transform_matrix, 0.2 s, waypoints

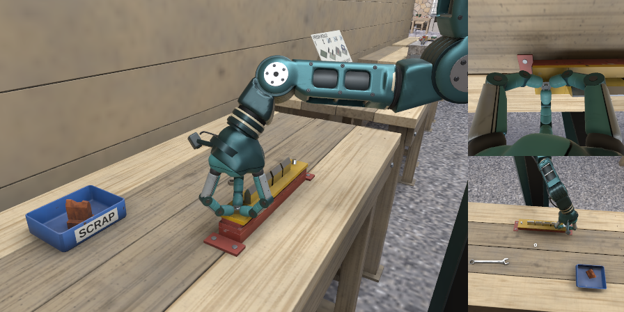R 371 31 46, -1 0 -100, -82 -57 1, 13, tips 0 -15 136, 13 8 136, -13 7 136. Base. Camera 302 563 389, 13 -91 -40, -99 -15 1
matrix: 0.571 -0.821 -0.007 0.371 -0.821 -0.571 0.000 0.031 -0.004 0.005 -1.000 0.046; gripper: 0.013; thumb: 0.000 -0.015 0.136; index: 0.013 0.008 0.136; middle: -0.013 0.007 0.136
base: 0.000 0.000 0.000

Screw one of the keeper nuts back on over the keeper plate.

matrix: 0.559 -0.829 -0.004 0.372 -0.829 -0.559 -0.001 0.031 -0.001 0.004 -1.000 0.045; gripper: 0.015; thumb: 0.000 -0.016 0.136; index: 0.014 0.008 0.136; middle: -0.013 0.008 0.135
